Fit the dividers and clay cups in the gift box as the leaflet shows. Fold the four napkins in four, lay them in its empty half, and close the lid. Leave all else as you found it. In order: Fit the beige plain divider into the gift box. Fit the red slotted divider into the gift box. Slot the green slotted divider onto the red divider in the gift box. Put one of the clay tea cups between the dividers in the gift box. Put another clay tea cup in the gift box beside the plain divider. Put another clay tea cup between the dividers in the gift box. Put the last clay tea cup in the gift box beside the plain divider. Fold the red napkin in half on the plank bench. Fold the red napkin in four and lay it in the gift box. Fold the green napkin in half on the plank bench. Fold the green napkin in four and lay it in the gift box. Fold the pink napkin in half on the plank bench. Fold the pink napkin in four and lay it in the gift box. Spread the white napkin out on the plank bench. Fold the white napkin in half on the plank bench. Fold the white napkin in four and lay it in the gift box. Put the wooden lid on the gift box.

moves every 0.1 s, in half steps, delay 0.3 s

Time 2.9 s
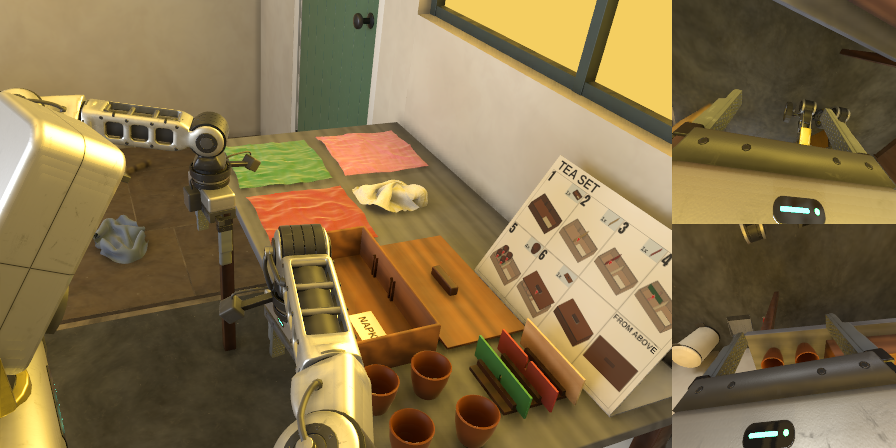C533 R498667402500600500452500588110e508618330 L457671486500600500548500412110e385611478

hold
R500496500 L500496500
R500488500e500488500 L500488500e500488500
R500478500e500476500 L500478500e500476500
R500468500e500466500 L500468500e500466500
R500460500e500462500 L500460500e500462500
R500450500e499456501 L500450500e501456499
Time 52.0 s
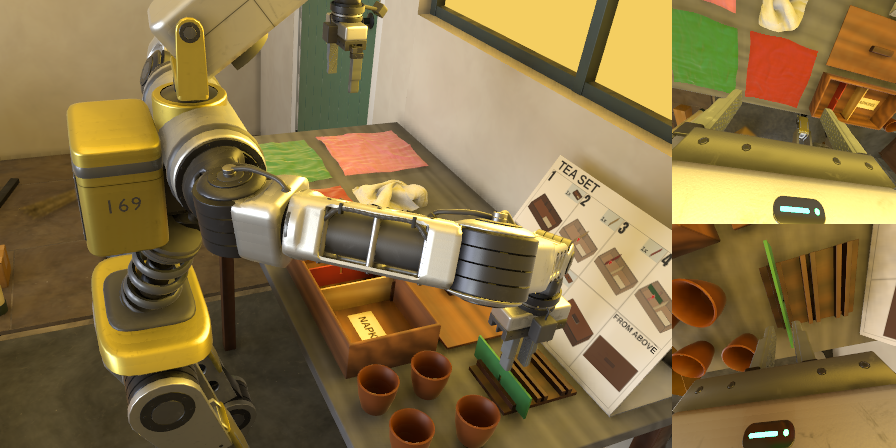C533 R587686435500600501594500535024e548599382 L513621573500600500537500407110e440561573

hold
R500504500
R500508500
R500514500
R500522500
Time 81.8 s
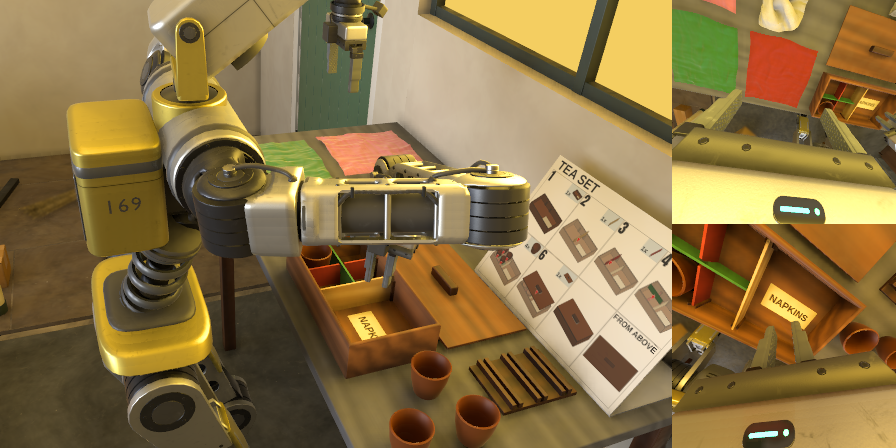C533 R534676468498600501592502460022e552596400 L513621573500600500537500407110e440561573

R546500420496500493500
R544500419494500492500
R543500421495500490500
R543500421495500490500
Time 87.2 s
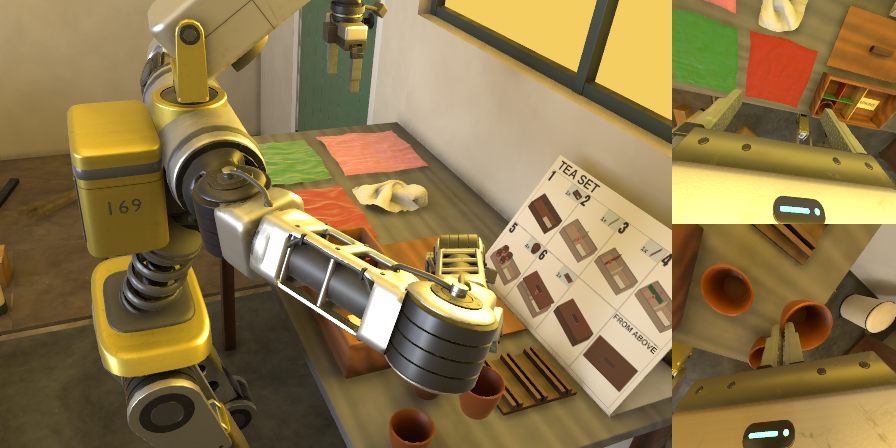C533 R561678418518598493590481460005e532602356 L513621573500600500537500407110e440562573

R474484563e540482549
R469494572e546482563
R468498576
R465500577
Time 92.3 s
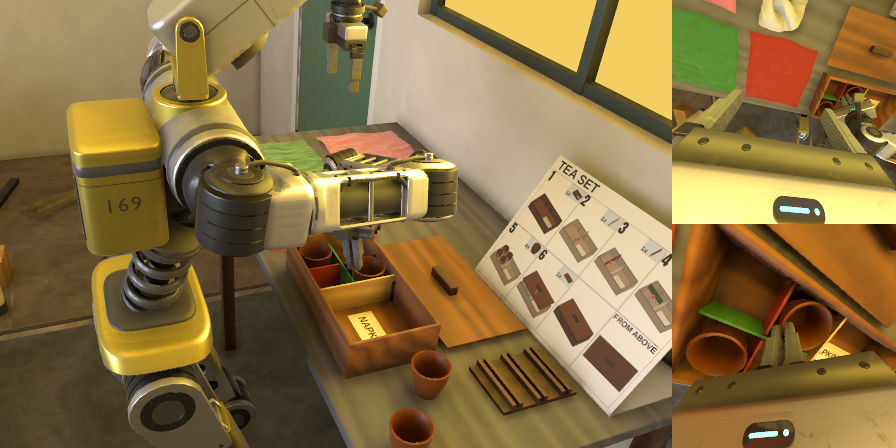C533 R524693505518598493590481461005e542614447 L513621573500600500537500407110e440561573

hold
hold
R501504498500500500510
R501504498500500500506
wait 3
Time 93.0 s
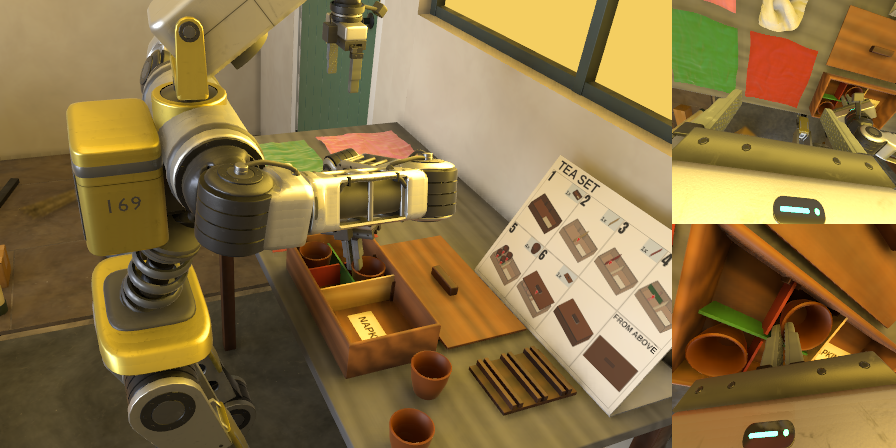C533 R524693505518598493590480461015e541614447 L512621573500600500537500407110e440561573

hold
R499496502
R498492501
R498486501
R498482501
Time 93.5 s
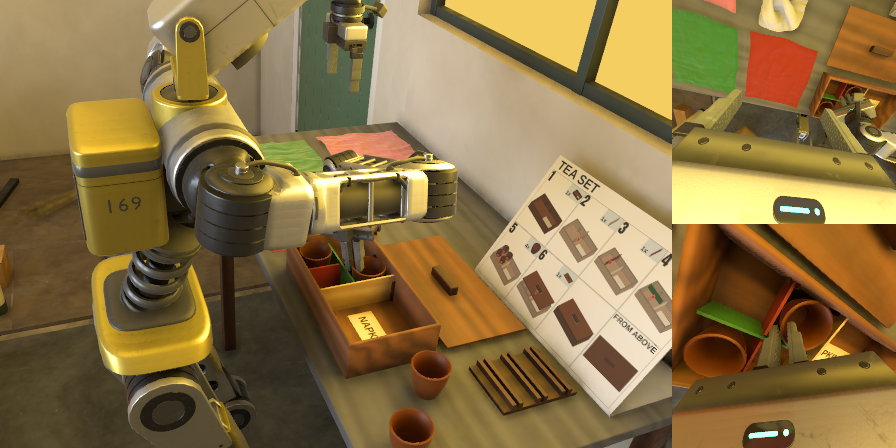C533 R524693505518598493590481461011e542614447 L513621573500600500537500407110e440561573

R498476501
R498468501
R498460499
R499454496499498502511
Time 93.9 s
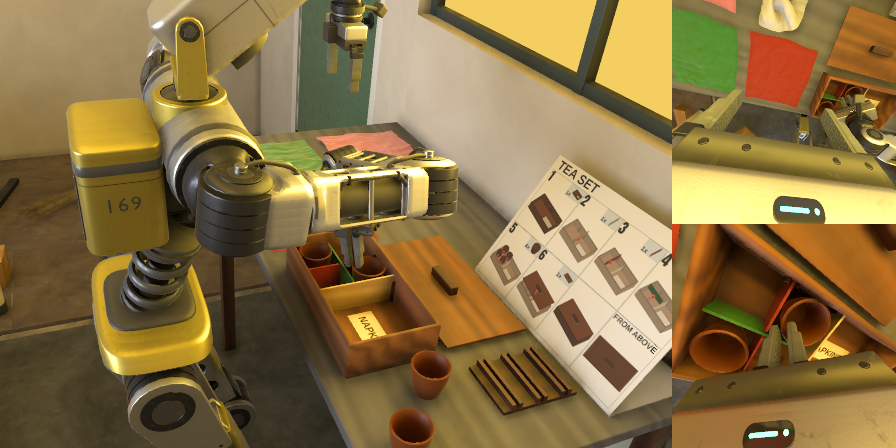C533 R523690505518598493590481461011e542613447 L513621573500600500537500407110e440561573

R503454488499494502500
R508460479500490500500
R513472470500484500500
R515484463500478500500
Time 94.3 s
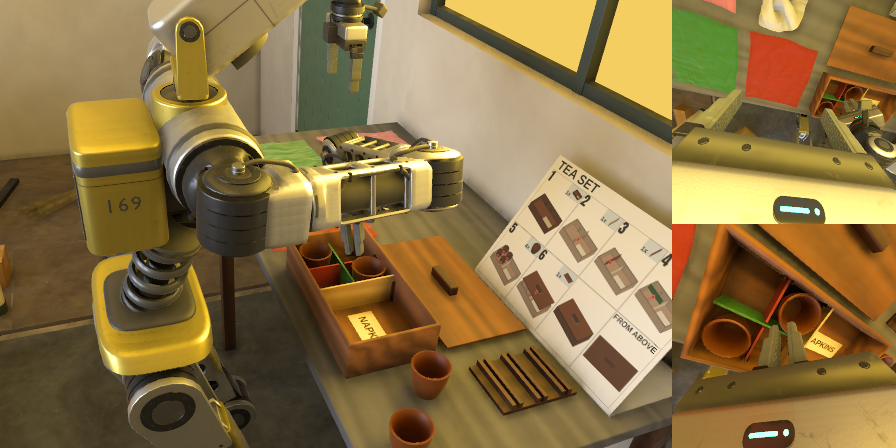C533 R523681504517598493591481462022e544606445 L512621573500600500537500407110e440561573

R516494457500472500500
R518500453500470500500
R520502452498468499500
R520502452498468499500e515484448
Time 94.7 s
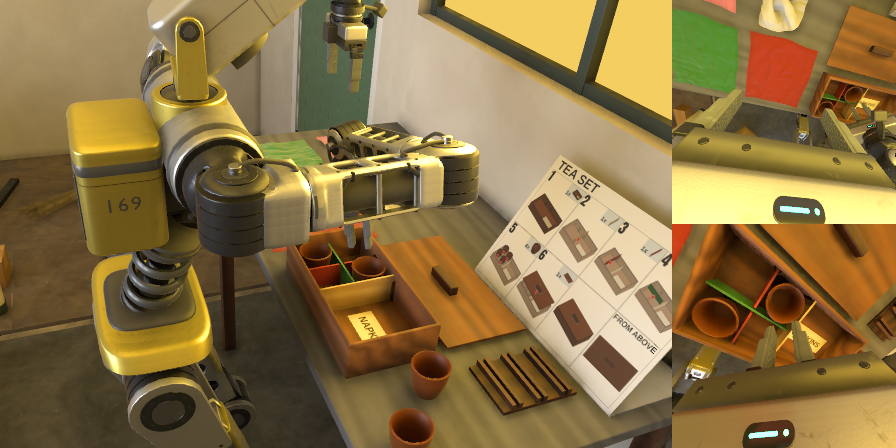C533 R525675498518598495594481472022e547603439 L512621573500600500537500407110e440561573

R518500451500470500500
R518500451500470500500
R520502452500468500500
R520502452499468502500
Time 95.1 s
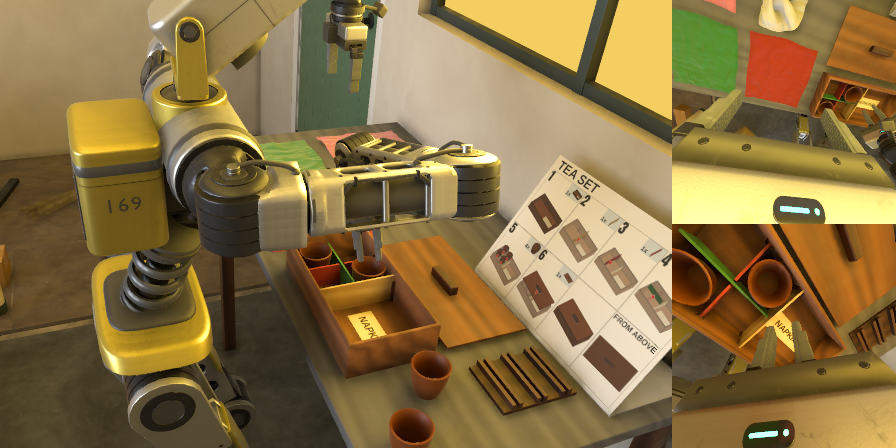C533 R529676488519598499598481496022e551600427 L513621573500600500537500407110e440561573

R518500453499470502500
R518500451498470499500
R518500451500468500500
R518502451500468500500
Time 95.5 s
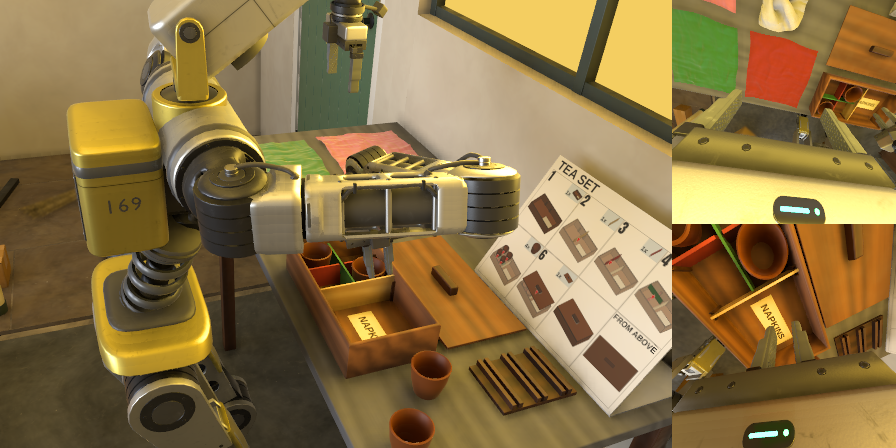C533 R534676477518598504596481519022e553598413 L513621573500600500537500407110e440561573

R518502451500470500500
R518502453500470500500
R518500453500468500500e483488437
R516500451498468499500
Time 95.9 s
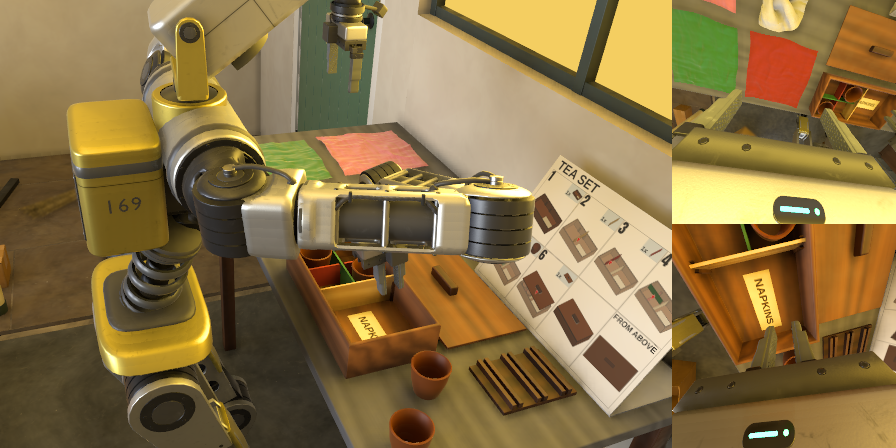C533 R538676467517598509589481541022e552597398 L513621573500600500537500407110e440561573

R516500451498470499500
R516502452500470500500
R518502451500468500500
R518500451500468500500
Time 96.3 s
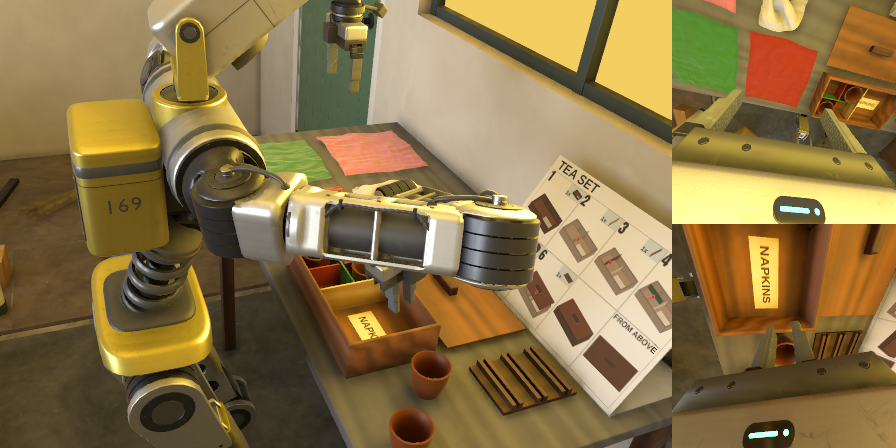C533 R542676455514598513575481563022e547595380 L512621573500600500537500407110e440561573

R516500451500468500500
R516502452500470500500
R517508455498474499500e466518453
R513514460498478499500
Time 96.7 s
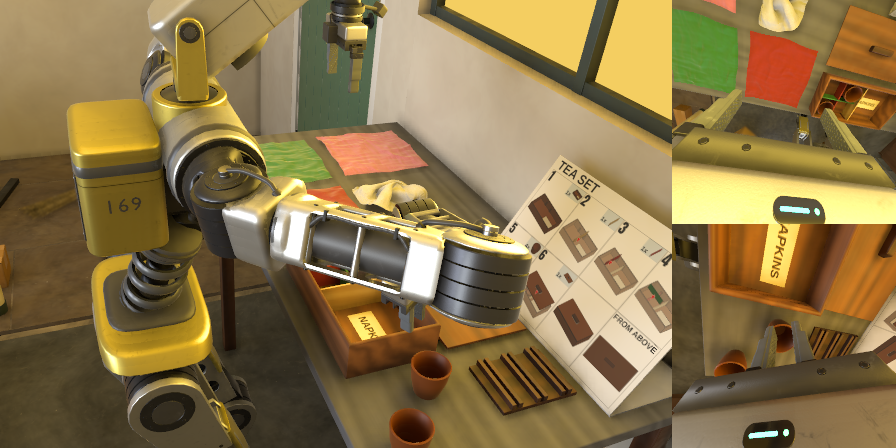C533 R545676445512598516560480577022e542596369 L513621573500600500537500407110e440561573

R510522465500484500500
R506528471500490500500
R504530478
R502528484
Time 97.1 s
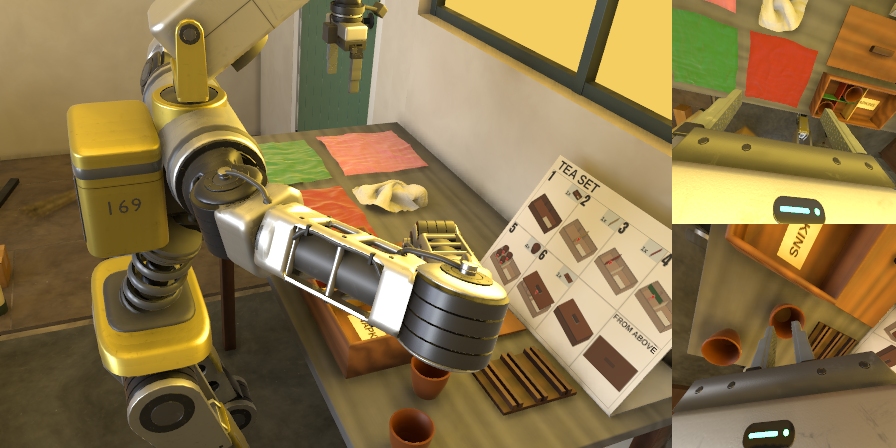C533 R549678434508598518542481589022e533600357 L513621573500600500537500407110e440562573

R501522488e495516495
R502514492e495514495
Re499508498
hold
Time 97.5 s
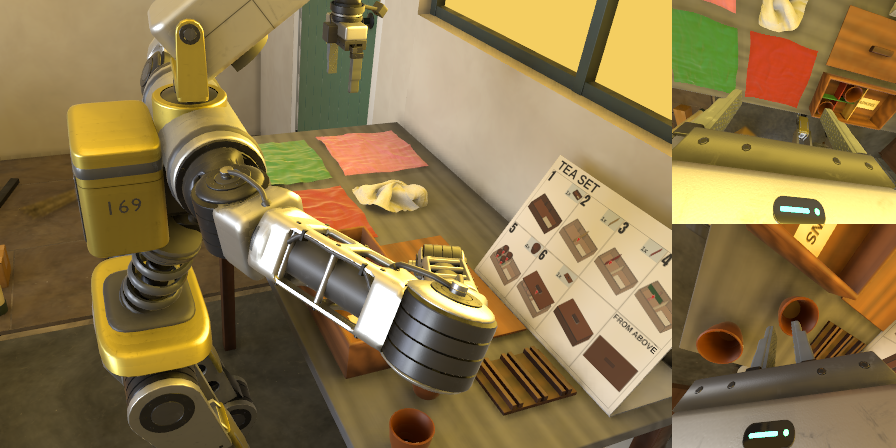C533 R549684430507598518539481590022e531601356 L513621573500600500537500407110e440562573

hold
R500502500
R499506502
R499514502
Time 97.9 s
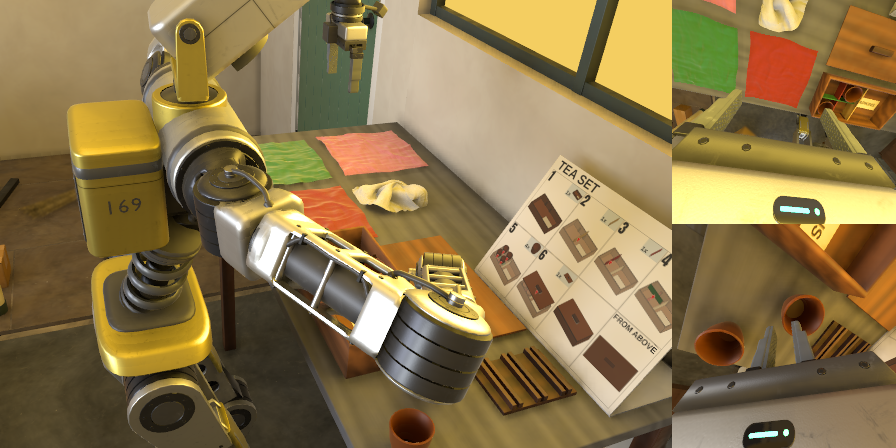C533 R550686429508598518540481590022e531603355 L513621573500600500537500407110e440561573

R501518502499498502500
R501522504
R501524504
R501522502
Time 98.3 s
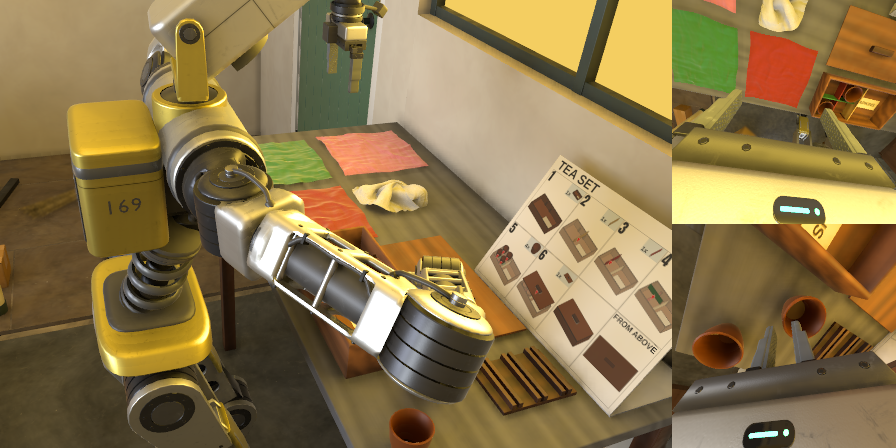C533 R550688430507598518539481590022e531604355 L512621573500600500537500407110e440561573

R503518503
R501514502
R501508502499500498500
R500504500
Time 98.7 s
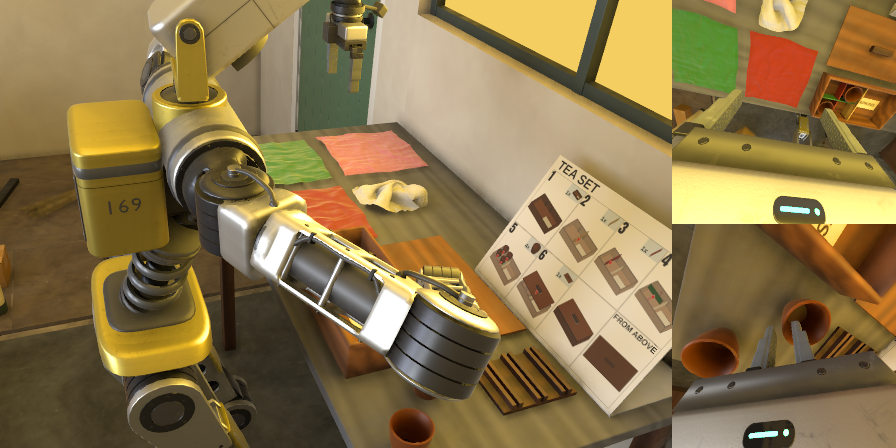C533 R550693430507598518539481590022e533605358 L513621573500600500537500407110e440561573

R498502499500500500500
hold
hold
R502500501500500500495
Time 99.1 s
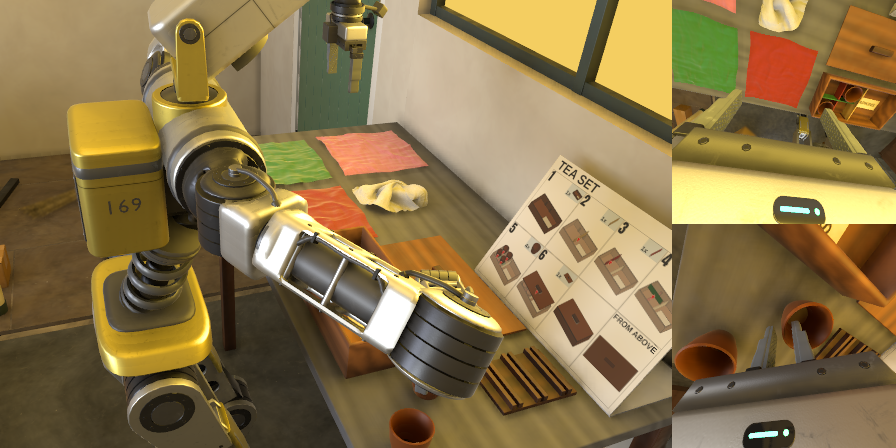C533 R550694431508598517539481590022e534606359 L513621573500600500537500407110e440561573

hold
hold
R500500500500500500495
hold
R500500500500500500496
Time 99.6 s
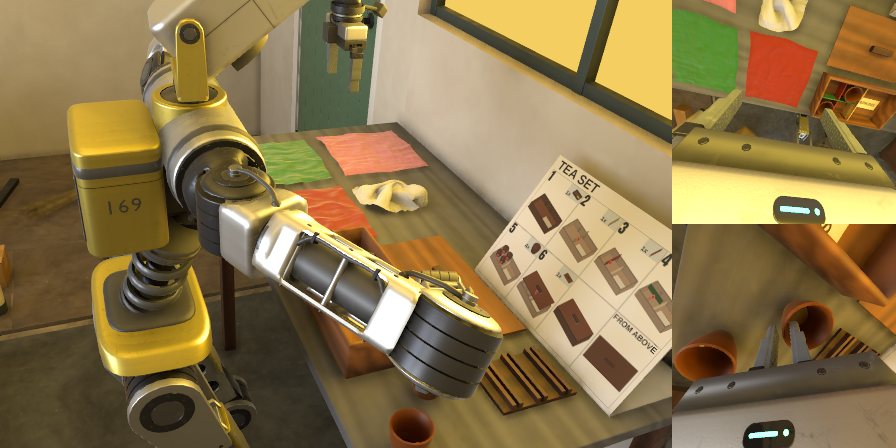C533 R550694431507598517539481590017e534606359 L513621573500600500537500407110e440561573

hold
R498500499500500500497
hold
R500500500
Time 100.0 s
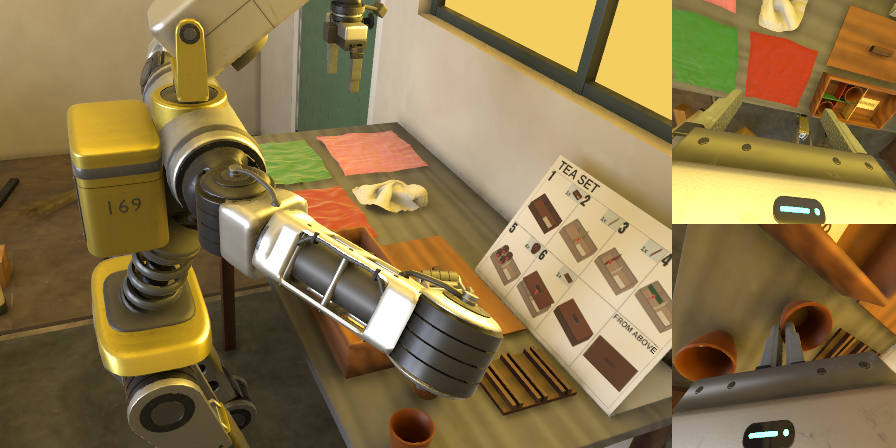C533 R550694431507598517539481590007e534606359 L513621573500600500537500407110e440561573

hold
hold
R500496500500500500505
R500490500
R500482500
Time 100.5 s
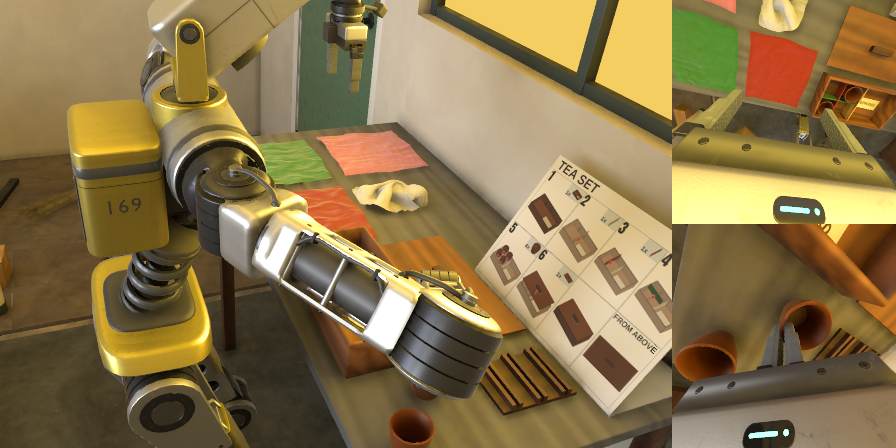C533 R550694431507598517539481590005e534606359 L512621573500600500537500407110e440561573

R500476500
R502470501
R501464502
R499458504
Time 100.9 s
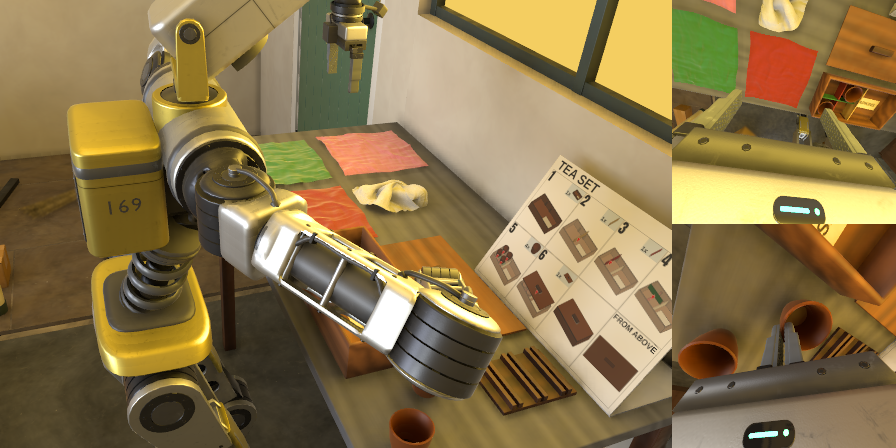C533 R550692431507598517539481590005e534606358 L513621573500600500537500407110e440561573

R496454505
R497448510
R495444517
R490450528e513478514
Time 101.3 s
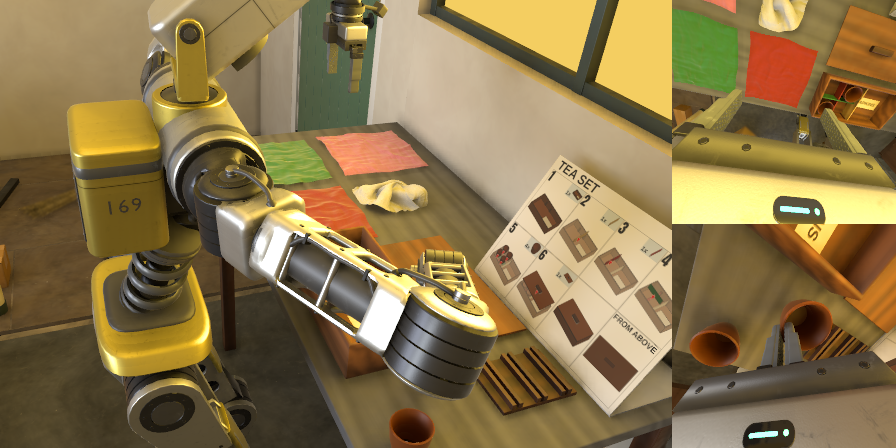C533 R550685431507598517539481590005e532603356 L513621573500600500537500407110e440561573

R485460539e525478530
R481474553e537480546
R477486566
R474494576
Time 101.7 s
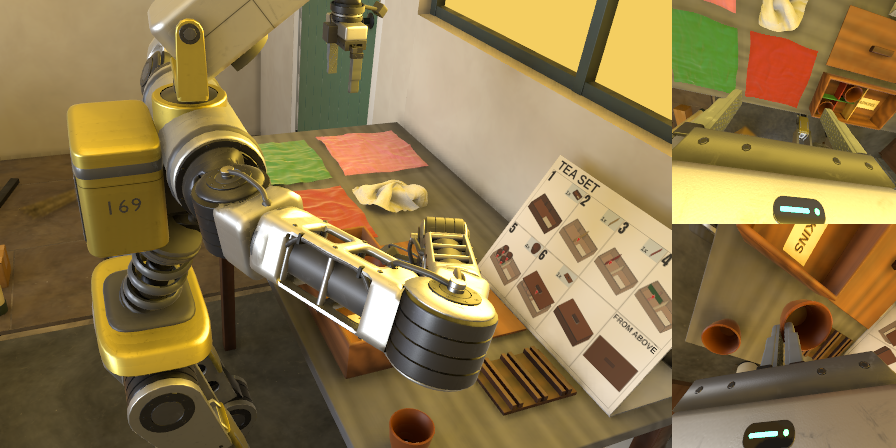C533 R549673435507598517539481590005e533600357 L513621573500600500537500407110e440561573

R471498581
R471498581
R471500581e536494591
R471500581e529494594
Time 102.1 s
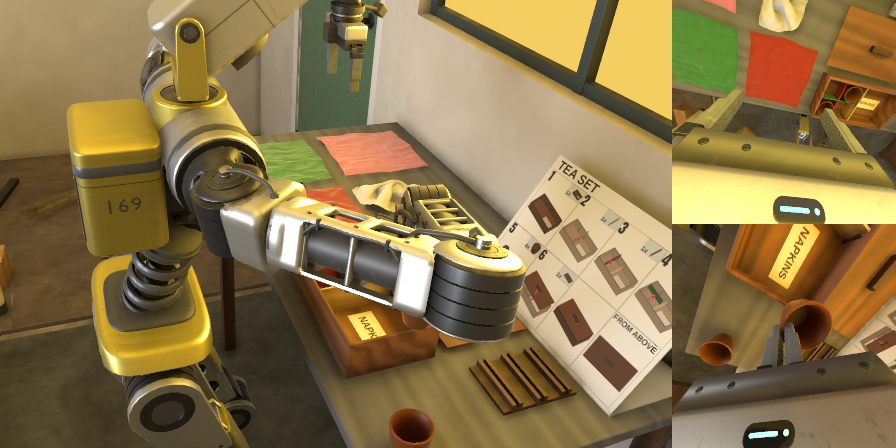C533 R544669449507598517539482590005e542596370 L513621573500600500537500407110e440561573

R470498583e523496594
R470498583e517500594
R471500581e509504592
R471500581e501502592
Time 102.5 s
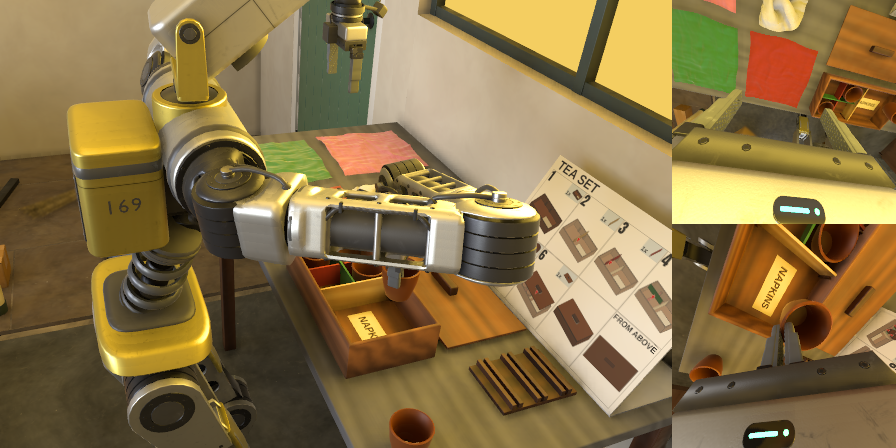C533 R537669467507598517539482590005e551595390 L513621573500600500537500407110e440561573

R471500581e495504590
R470498583
R471500581
R472502575
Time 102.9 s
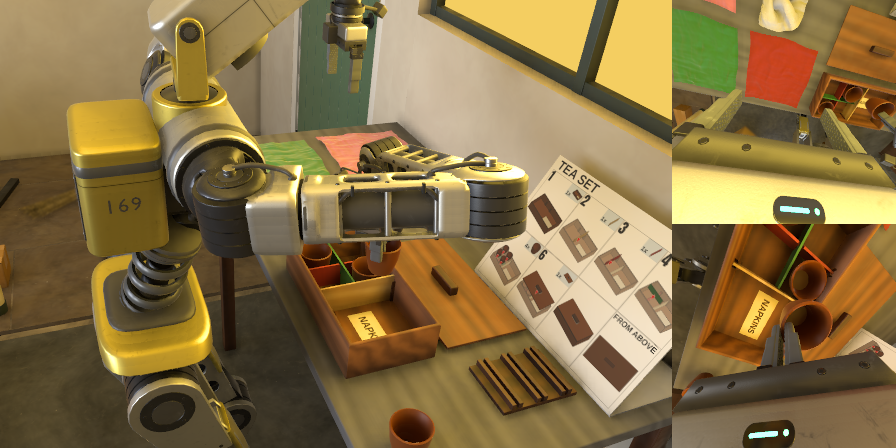C533 R530669487507598517539482590005e552596416 L513621573500600500537500407110e440562573

R474504568
R478512554
R484518541
R492524527
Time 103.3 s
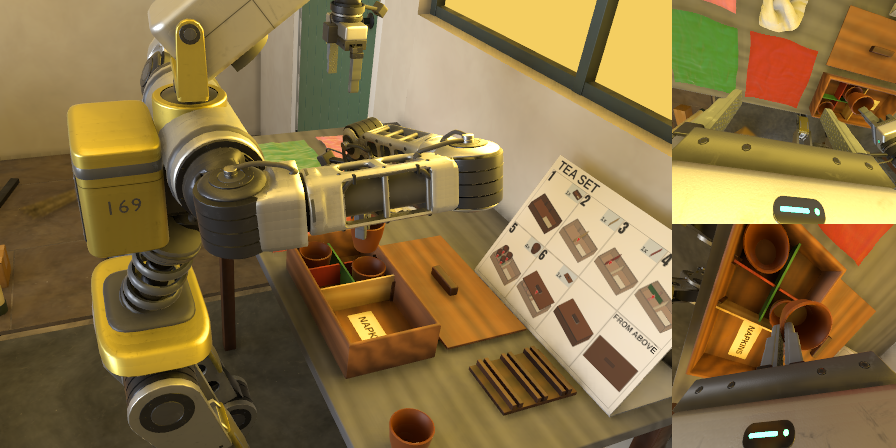C533 R524670502507598517539482590005e550597430 L513621573500600500537500407110e440562573

R495528517
R495528511
R496524507
R496516505
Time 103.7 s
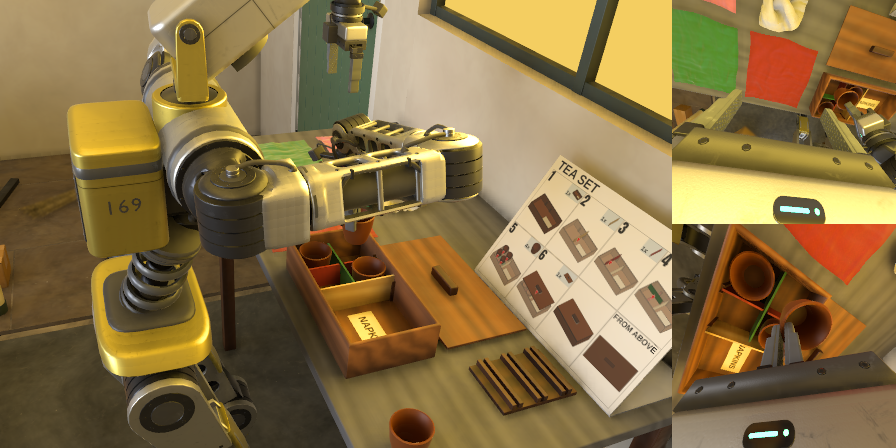C533 R521673512507598517539482590005e546601439 L512621573500600500537500407110e440562573

R501510504
hold
hold
hold
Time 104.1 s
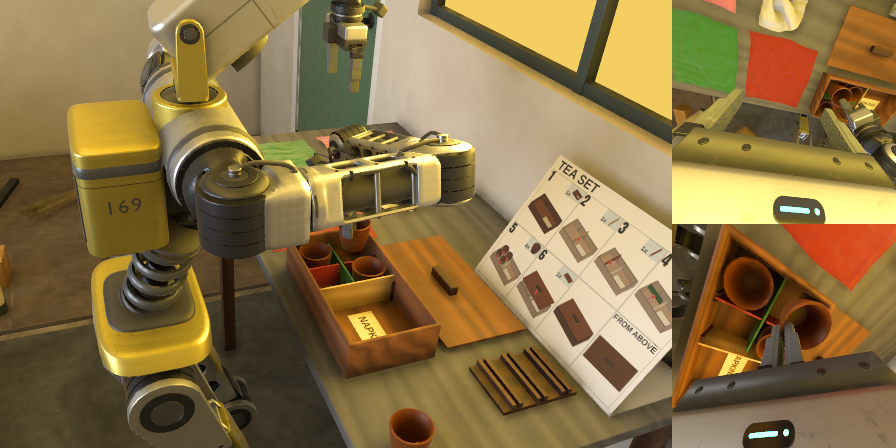C533 R520679514507598517539482590005e545604442 L513621573500600500537500407110e440562573

R498502499
R500504500
R500510500
R500512500
R498516499
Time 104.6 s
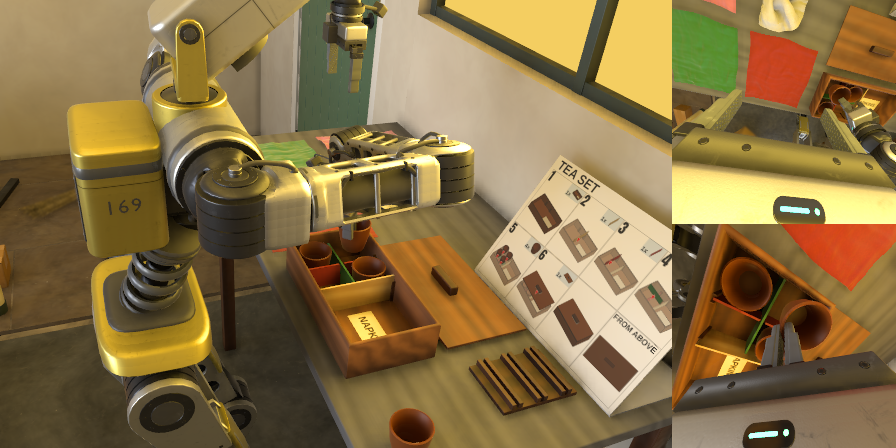C533 R520679514507598517539481590005e545604442 L513621573500600500537500407110e440562573

R500518500
R500520500502500499500
R500520500
R500520500
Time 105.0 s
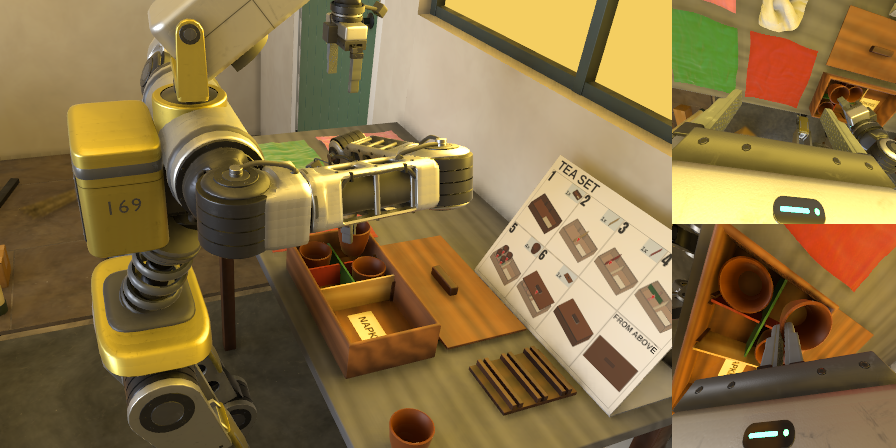C533 R520682514507598517539482590005e545606442 L513621573500600500537500407110e440562573

R500518500
R500518500
R500516500
R500514500
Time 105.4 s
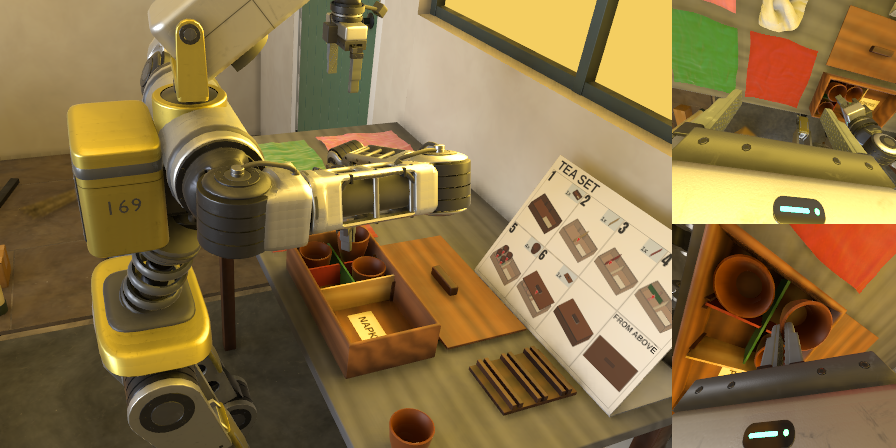C533 R520687514508598518539480590005e545609443 L513621573500600500537500407110e440562573

R500510500
R500508500
R500508500
R500506500
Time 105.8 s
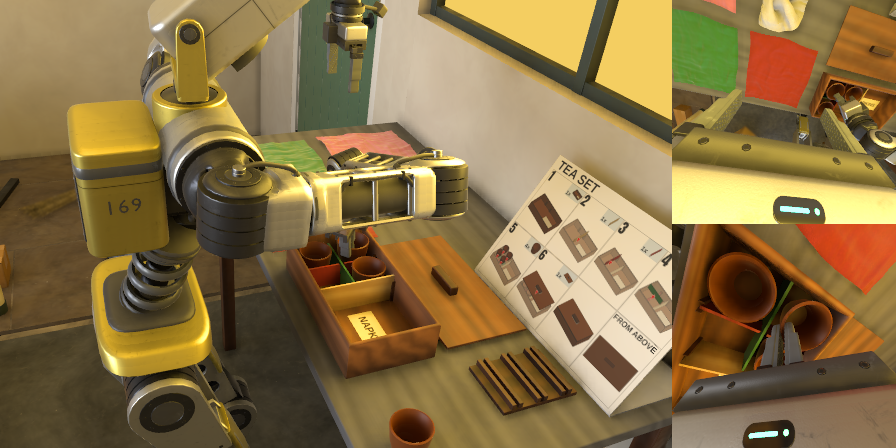C533 R520690514508598518539480590005e544611443 L513621573500600500537500407110e440562573

R500506500
hold
R500502500
hold
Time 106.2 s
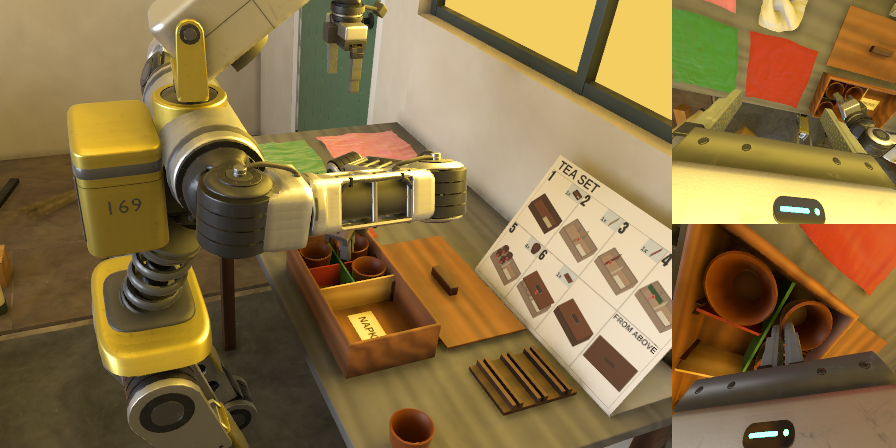C533 R520692514508598518539480590005e544612443 L513621573500600500537500407110e440562573

hold
R500502500500500500510
R500502500500500500506
hold
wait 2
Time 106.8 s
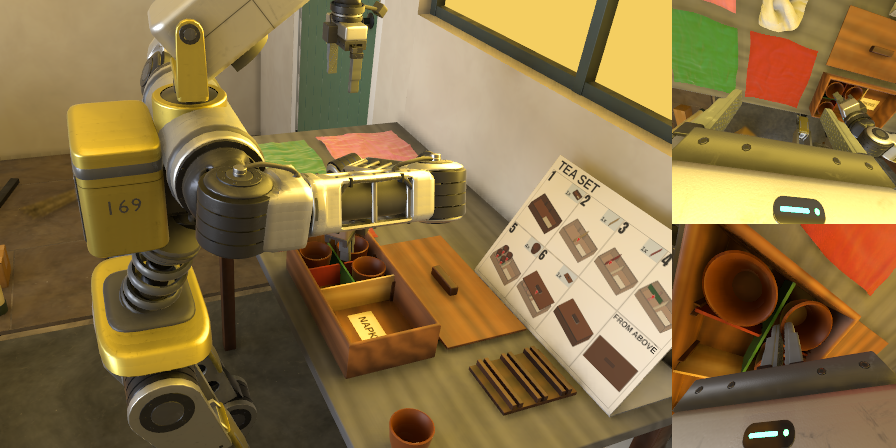C533 R520693514508598518539480590013e544612443 L513621573500600500537500407110e440562573

hold
R500496500
R501492498
R499488498
